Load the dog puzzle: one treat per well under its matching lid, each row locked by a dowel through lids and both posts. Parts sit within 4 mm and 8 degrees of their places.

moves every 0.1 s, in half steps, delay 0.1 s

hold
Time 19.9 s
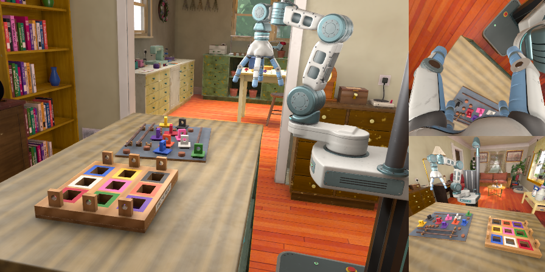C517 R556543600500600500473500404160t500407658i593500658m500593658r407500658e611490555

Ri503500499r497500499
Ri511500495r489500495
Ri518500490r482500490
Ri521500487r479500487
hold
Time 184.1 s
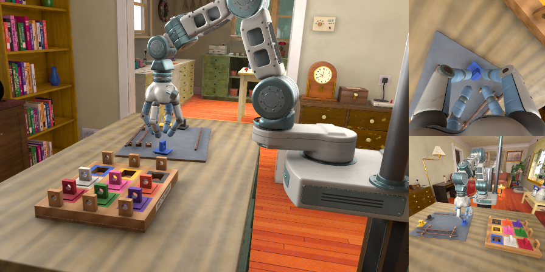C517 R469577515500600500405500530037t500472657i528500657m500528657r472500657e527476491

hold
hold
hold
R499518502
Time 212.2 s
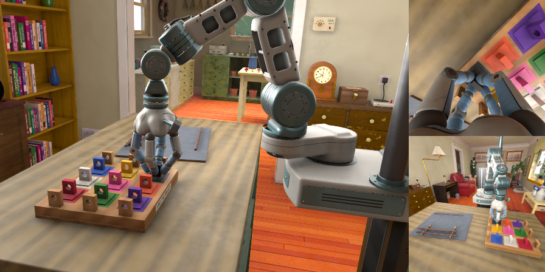C517 R472582454500600500401500517023t500479657i511500657m500521657r490500657e531476461

Rt500495500i505500500m500505500r495500500
R500500500t500494500i514500500m500506500r485500500
Rt500496500i512500500m500503500
Rt500501500i508500500m500499500r490500500
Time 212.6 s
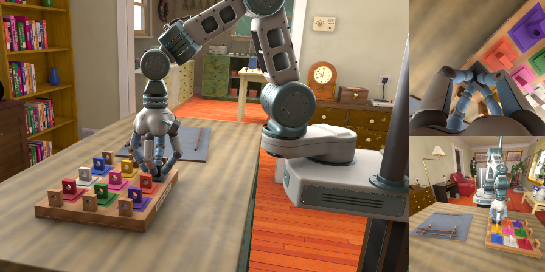C517 R471582454500600500401500517034t500473657i519500657m500527657r482500658e531476461

hold
R500496500
R502484501
R501468503
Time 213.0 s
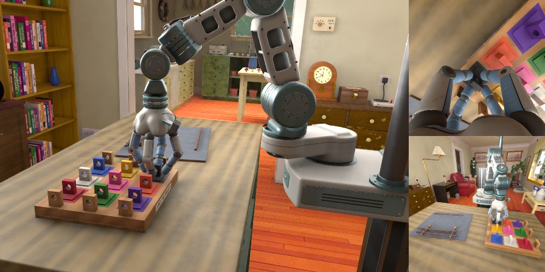C517 R471581454500600500401500517031t500475657i524500657m500525657r476500657e531476461

R495456516500498500500
R489454533500492500500e514494511
R482466561500486500500
R476482586500480500500r501500500
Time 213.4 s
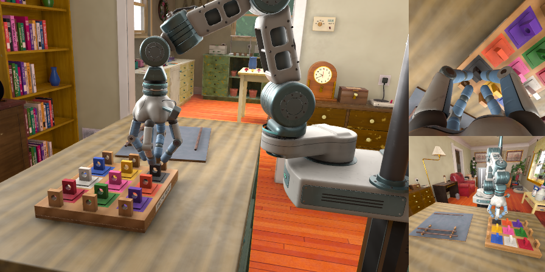C517 R470573459499600500401499513030t500475657i524500657m500525657r475500657e534474464

R472494605501478498500t500504499i495500498m500494498r506500498
R470500608501476498500t500501500i501500500m500499500r501500500
R472500605500476500500t500504498i494500497m500493497r507500497
R472500605500476500500t500499501i502500501m500502501r499500501
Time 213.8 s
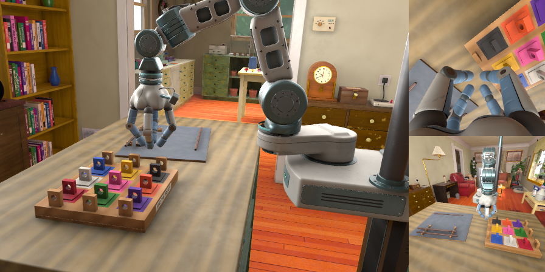C517 R464571480500600500400500496026t500477657i523500656m500522657r478500657e528476475

R471500606500478500500t500503499i495500498m500495498r505500498
R470500605500476500500t500506497i491500496m500491496r509500496
R471500606502476501500t500499500i502500501m500502501r497500501
R471500606502476501500t500497502
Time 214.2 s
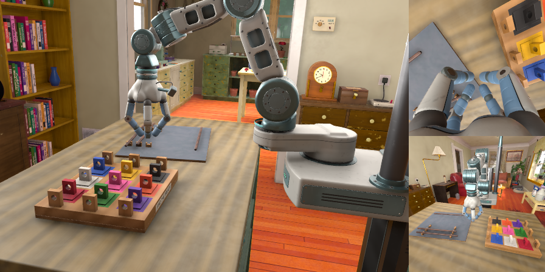C517 R458571503501600500402500479015t500482655i517500654m500516654r484500654e521479488

R472500605500476500500
R470502605500476500500i503500502
R471502606502478501500r499500501
R471500606501478503500
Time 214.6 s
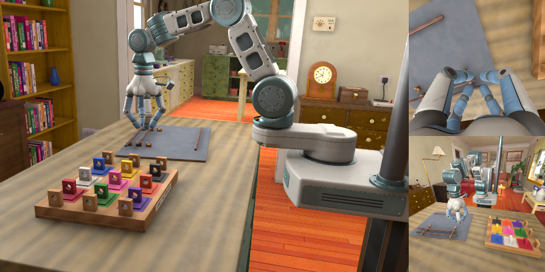C517 R452571525501600500408501462026t500477658i523500657m500522657r477500657e514484502

R471500604501476503500
R471500606500476500500
R472502605500476500500
R471508604502478501500
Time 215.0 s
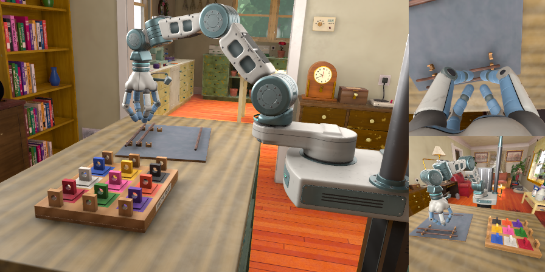C517 R446571548501600500416501446026t500477658i523500658m500523657r477500658e507495517

R473520591501480503500
R476532574501484503500
R486534547502490501500
R492530521502494501500
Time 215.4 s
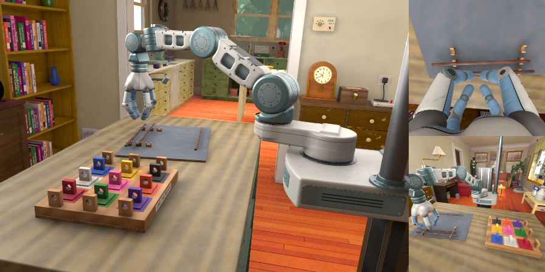C517 R441576566501600500424500435026t500477658i523500657m500523657r477500658e502511529

R497518505
hold
hold
hold
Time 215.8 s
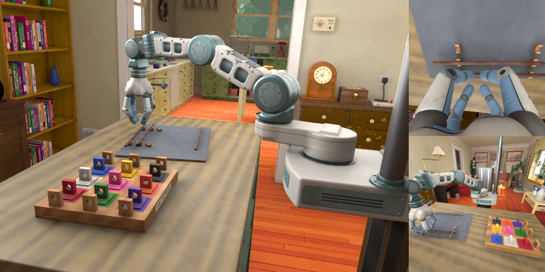C517 R441580568500600500425500434026t500477658i523500657m500523657r477500658e502511530

hold
hold
R500516500
R499532497
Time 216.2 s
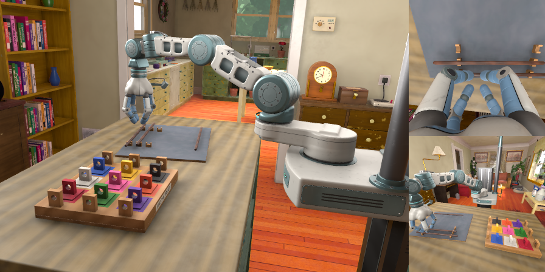C517 R441581567500600500425500434026t500477658i523500657m500523657r477500658e502511530

R498538499
R500532500
R502520501
hold
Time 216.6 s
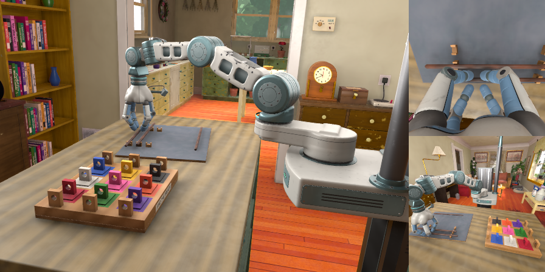C517 R441587567500600500425500434026t500477658i523500658m500523657r477500658e501513530

hold
Rt500506500i495500500m500496501r506500500
hold
Rt500506500i495500500m500495500r506500500
Rt500506500i495500500m500494500r506500500
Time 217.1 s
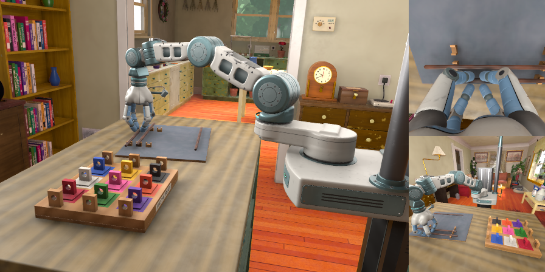C517 R441587567500600500425500434018t500482658i519500658m500520658r481500658e501513530

Rt500506500i495500500m500494500r506500500
Rt500506500i495500500m500495500r506500500
Rt500500499i495500499m500499499r501500499
Ri494500500m500500499r500500499
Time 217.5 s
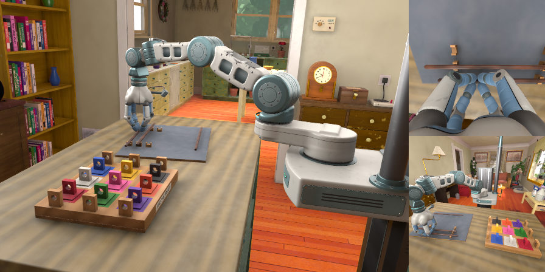C517 R441587567500600500425500434009t500487659i514500658m500515658r485500659e502513530

Rt500505498i498500499m500495498r506500497
Rt500508497i495500497m500491496r511500495
Rt500508497i493500495m500490496r512500495
Rt500507497
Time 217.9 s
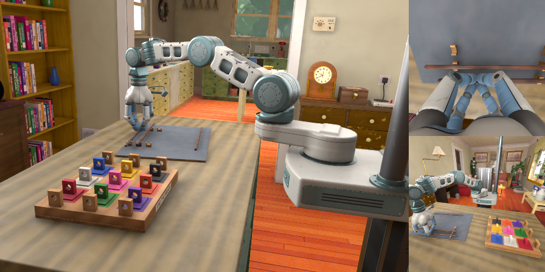C517 R441587567500600500425500434005t500489657i512500657m500513657r487500657e502513530

Ri492500496m500491496r511500495
Rt500508496i491500495m500489495r512500494
Rt500509495i490500494m500488494r513500493
hold
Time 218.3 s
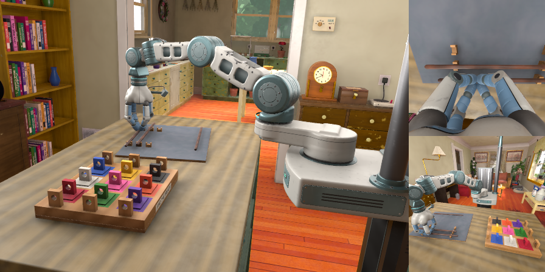C517 R441587567500600500425500434005t500489658i512500657m500512657r488500658e502513530

hold
R499488497
R501470491
R503452472500502500500
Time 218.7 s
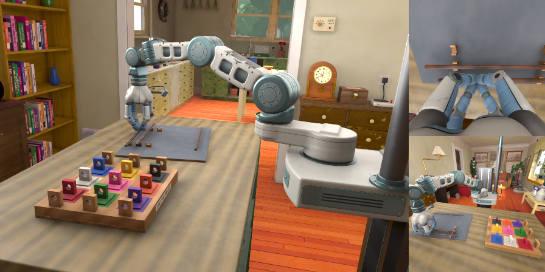C517 R441585567500600500425500434005t500489657i512500657m500512657r488500658e502511529

R507448446500506500500
R507460418500508500500
R510478401500508500500
R511492392500508500500
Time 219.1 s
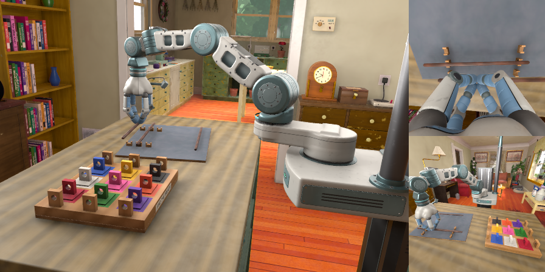C517 R442577554500600500422500437005t500489657i512500657m500512657r488500658e505498518

R513498393498508499500e515454428
R511502399498508499500
R510506413498506499500
R506516443
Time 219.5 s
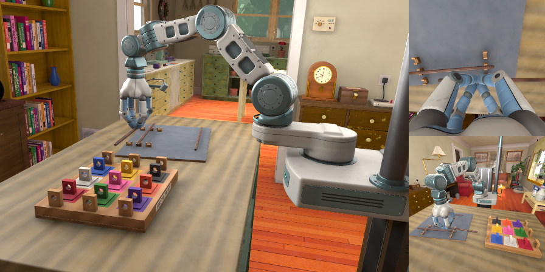C517 R444576531500600500419500442005t500489657i512500657m500512657r488500658e508489504

R503522472500502500500
R502516489
hold
hold
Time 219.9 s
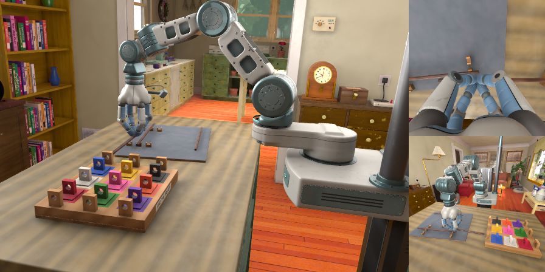C517 R445580526500600500418500443005t500489657i512500657m500512657r488500658e508489502

hold
R498502492
R498502485500502500500
R496500479
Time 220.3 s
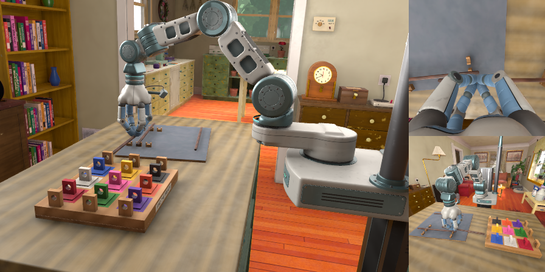C517 R445580525500600500418500443005t500489657i512500657m500512657r488500658e508489501

R497500482
R496500484
R498500485
R497498489
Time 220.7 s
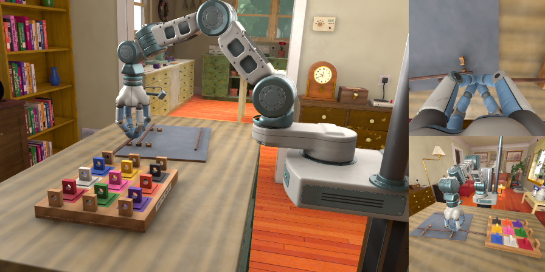C517 R444580521500600500418500443005t500489657i512500657m500512657r488500658e508489499

hold
R500500500
hold
R501500498
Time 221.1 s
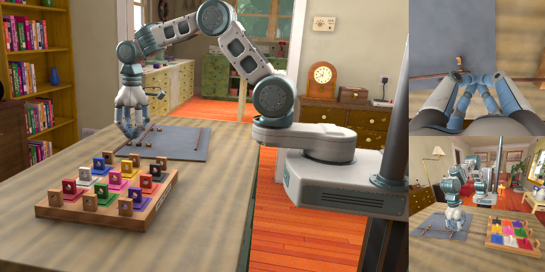C517 R444580520500600500418500443005t500489657i512500657m500512657r488500658e508489499

R498500487
R495500469
R490500450
R489498437
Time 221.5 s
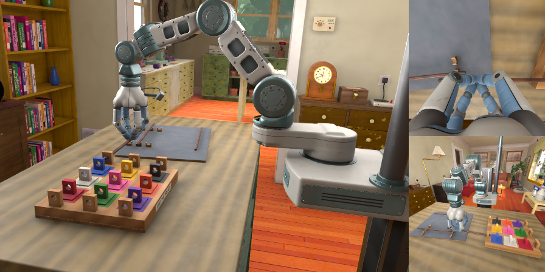C517 R443580514500600500417500444005t500489657i512500657m500512657r488500658e508488496

R488498430
R489500428
R489500428
R488500430
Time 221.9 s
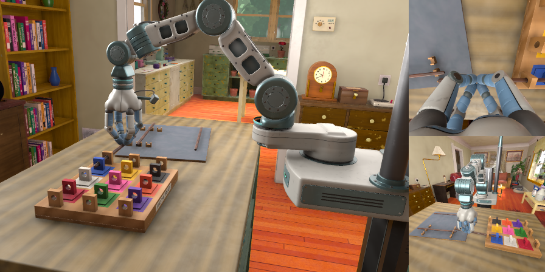C517 R441580501500600500417500444005t500489657i512500657m500512657r488500658e507488490

R487500429
R488500434
R491500448
R494500464
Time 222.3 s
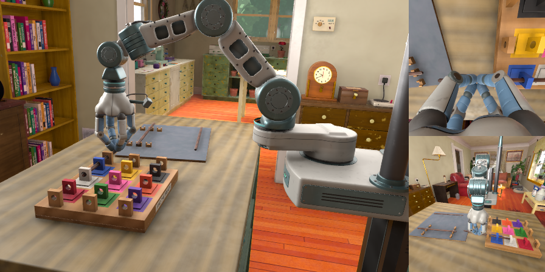C517 R438580485500600500418500443005t500489657i512500657m500512657r488500658e505489481

R497500482
hold
hold
hold
Rt500508496i491500495m500490494r512500494
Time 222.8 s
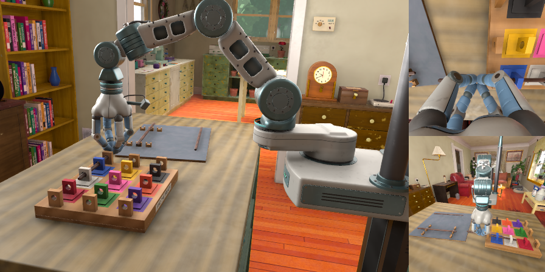C517 R437580483500600500418500443005t500489657i512500657m500512657r488500658e505489480

Rt500501498i498500498m500497497r504500497
Rt500494499i506500500m500505499r495500499
R500502500t500491500i509500501m500508501r492500500
Rt500491501m500508501r491500500
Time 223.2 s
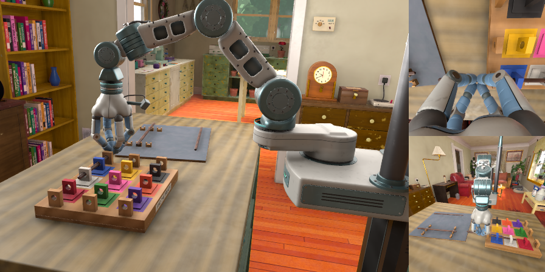C517 R437580483500600500418500443012t500484656i516500656m500515656r485500657e505489480

R500500500t500495501m500505501r495500501
hold
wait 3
R501494505t500505500i495500500m500495500r505500500
R502484513
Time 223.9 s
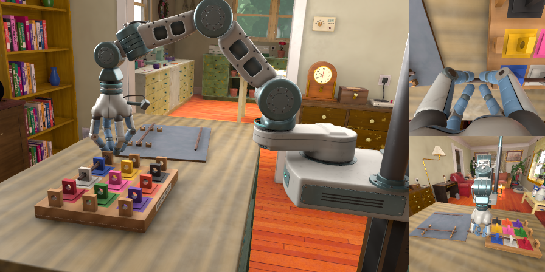C517 R437580483500600500418500443022t500479657i521500657m500520657r480500658e505489480

R507482535t500505500i495500500r506500500
R511488563r502500500
R516496586t500503499i495500498m500495498r506500498
R518500599500498500500t500502500i497500500m500497500r502500500
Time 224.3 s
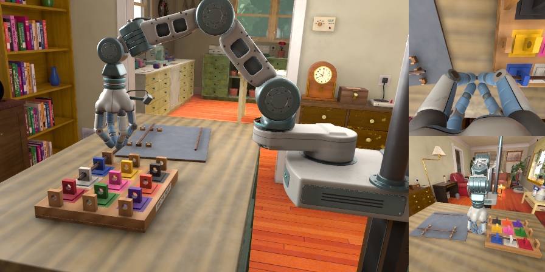C517 R439577492500600500418500443012t500485657i516500657m500516657r485500658e507487486

R517504592t500503499i496500498m500496498r505500498
R514510574t500499501i501500501m500502501r499500501
R508518545t500503499i496500498m500497498r505500498
R504528521t500499500i501500501m500502501r499500500
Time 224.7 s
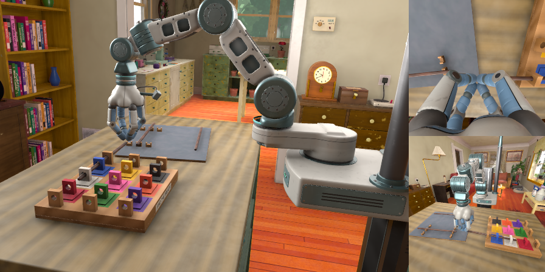C517 R442578510500600500418500443008t500486657i513500657m500513657r488500657e508488495

R501526505t500503499i496500499m500496499r504500498
Rt500500501i501500501m500500501r499500501
hold
hold
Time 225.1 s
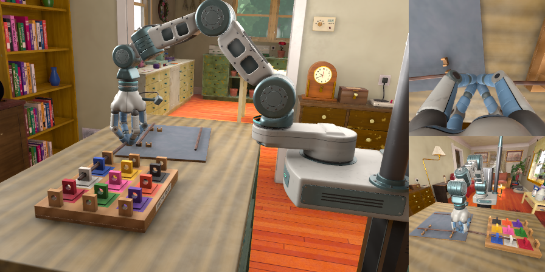C517 R443582512500600500418500443007t500487658i512500657m500513657r488500657e507488495

hold
R497500486t500500499
R494500471
R492500455
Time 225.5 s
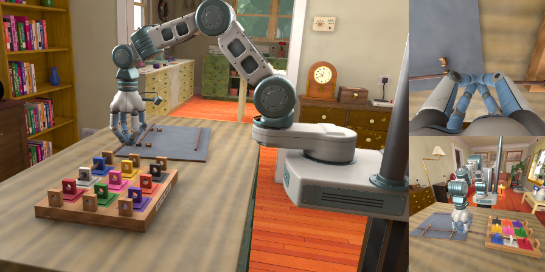C517 R442582510500600500418500443008t500487658i513500657m500513657r487500658e507488495

R491500448
R492500444
R490500443
R491500445498500499500
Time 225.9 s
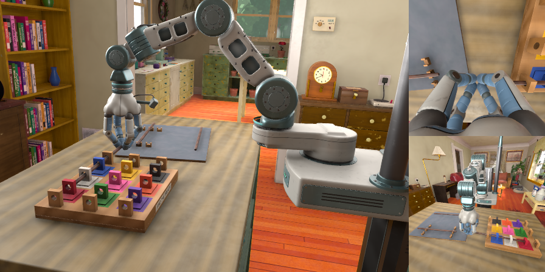C517 R440582497500600500418500443008t500487657i513500657m500513657r487500658e506489487

R491500448
R493500456
R494500464
R494500471
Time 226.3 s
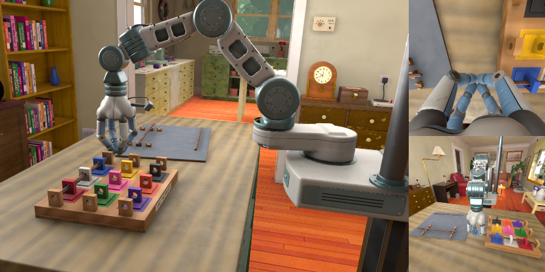C517 R438582487500600500418500443008t500487657i513500657m500513657r487500658e505489483

R495500474
R495500474
R496500476
R497500486
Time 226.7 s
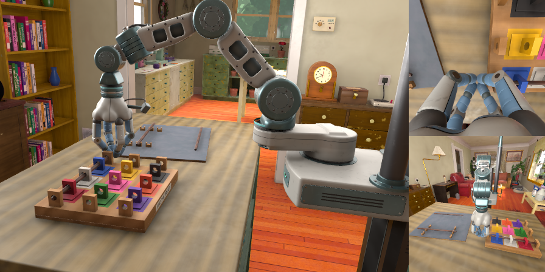C517 R437583482500600500418500443008t500487657i513500657m500513657r487500658e504490480

hold
hold
R503484502t500494500i507500500m500506500r494500499
R507470509t500490500i510500500m500510500r490500499
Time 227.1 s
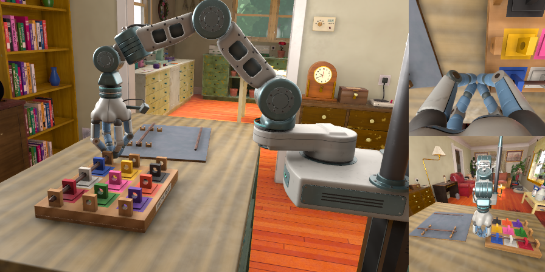C517 R437582481500600500418500443008t500486657i513500657m500513657r487500658e504490480

R520464528500498500500m500509500
R533468550r494500500
R546478572500498500500e538472525
R557492583501496498500
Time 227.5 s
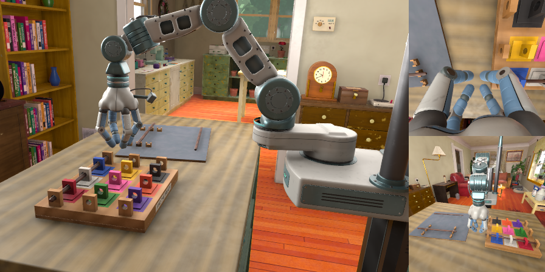C517 R444575491500600500419499442027t500477657i523500657m500523657r478500657e511484484

R561500588
R560500590500498500500
R560500590500498500500
R561498588501496498500
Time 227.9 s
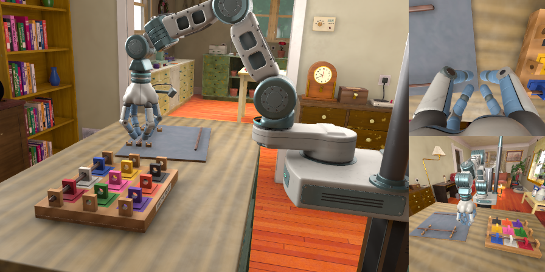C517 R457575510500600500420500440027t500477657i523500657m500523657r477500657e520479492

R559500589501496498500
R560500590
R560500590500498500500
R560500587500496500500
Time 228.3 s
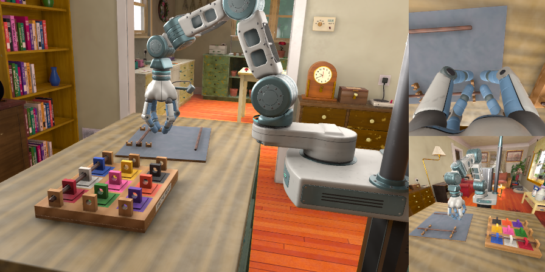C517 R470575529500600500421500438027t500477657i523500657m500523657r477500657e527477500

R561500588
R561500588501498498500
R559498589501496498500
R559500589
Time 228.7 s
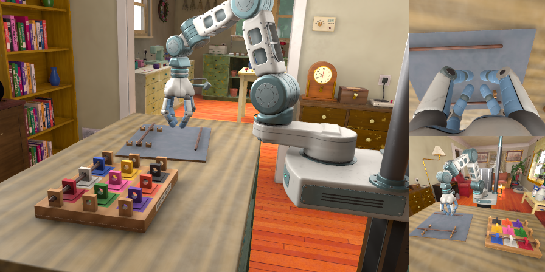C517 R483575548500600500423500436027t500477657i523500657m500523657r477500657e533476509

R560502590500498500500
R560504587500496500500
R553514579
R544524563
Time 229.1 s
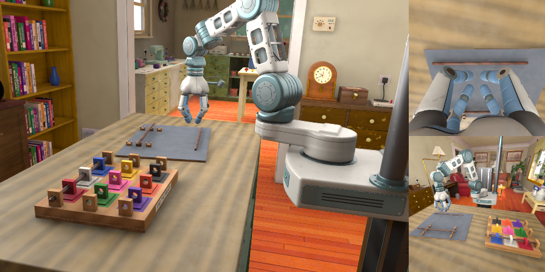C517 R495576566500600500425500434027t500477657i523500657m500523657r477500657e538477520

R526530539
R513528517
R504518505
hold
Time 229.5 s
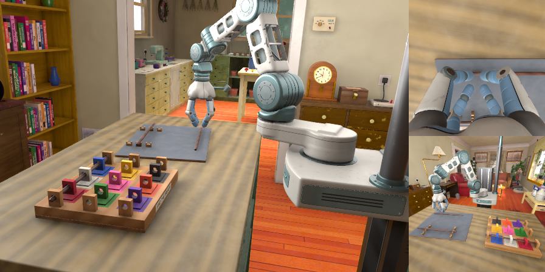C517 R499582572500600500425500434027t500477657i523500657m500523657r477500657e538478525

hold
R498500499500498500500
hold
R500500500500500500500
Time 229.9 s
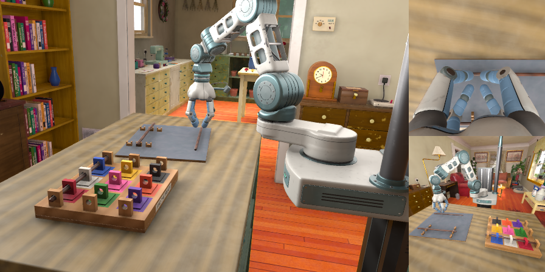C517 R499582572500600500425500433027t500477657i523500657m500523657r477500657e537478525

R500502500
R500516500
R500532500
R500538500
R500534500
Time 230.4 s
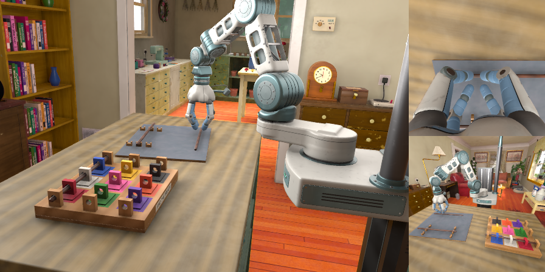C517 R499586572500600500425500434027t500477657i523500657m500523657r477500657e536480527

R500520500
hold
hold
Rt500504500i495500500m500495500r504500500
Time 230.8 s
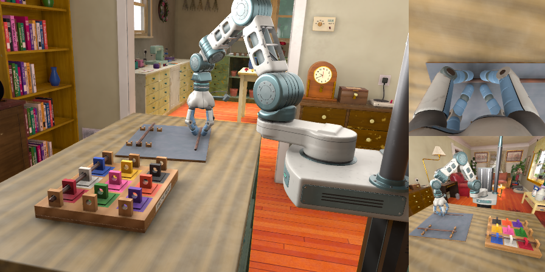C517 R499590572500600500425500434027t500477657i523500657m500523657r477500657e535480528

hold
Rt500505500i495500500m500495500r504500500
Rt500505500i495500500m500495500r504500500
Rt500505500i495500500m500495500r504500500
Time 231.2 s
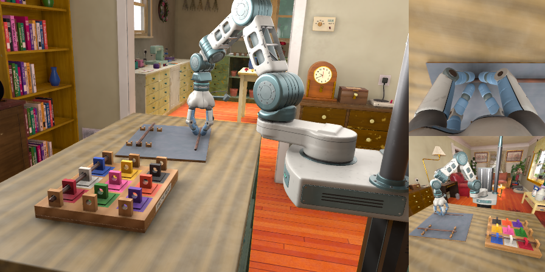C517 R499590572500600500425500434016t500482657i518500658m500518658r482500657e535480528

Rt500505500i495500500m500495500r504500500
Rt500505500i495500500m500495500r505500500
Rt500499500i500500499m500500499r505500500
Rt500501499i496500498m500496498r502500499
